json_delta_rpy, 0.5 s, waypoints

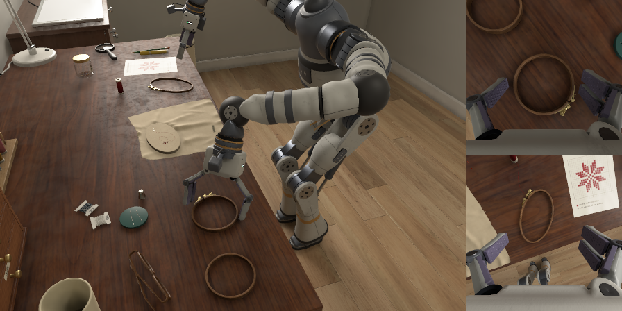R 455 -226 128, 32 -12 -94, -35 -94 0, 120. L 520 445 16, 32 35 -88, 80 -60 6, 120. Camera 647 992 627, -23 -74 -62, -95 30 0

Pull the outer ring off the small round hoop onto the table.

{"right": {"position": {"x": -0.5, "y": 0.2, "z": 0.3}}, "left": {"position": {"x": -32.8, "y": -15.1, "z": 74.0}, "rotation": {"roll": -0.2, "pitch": 0.0, "yaw": 0.2}}}
